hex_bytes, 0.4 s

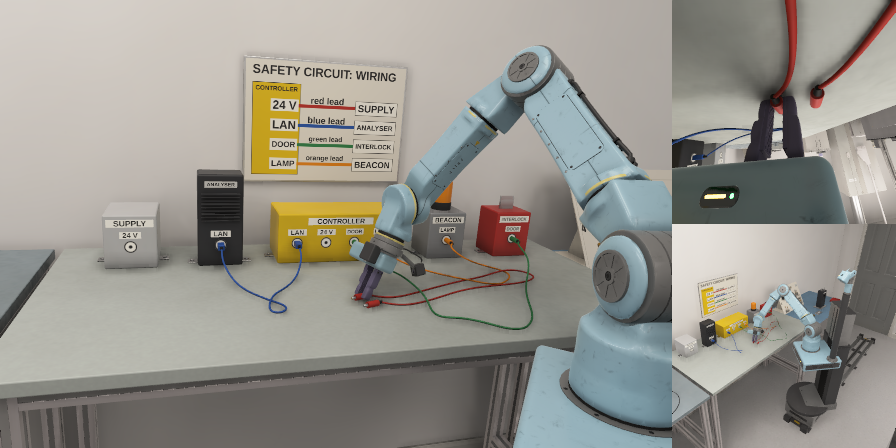R 82 393 979, -36 90 -24, 55 -1 -84, 12. Base. Camera 1230, 1 25 97, 100 -6 0

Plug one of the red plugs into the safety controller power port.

7E97F87CB8077FC818FFF800800800
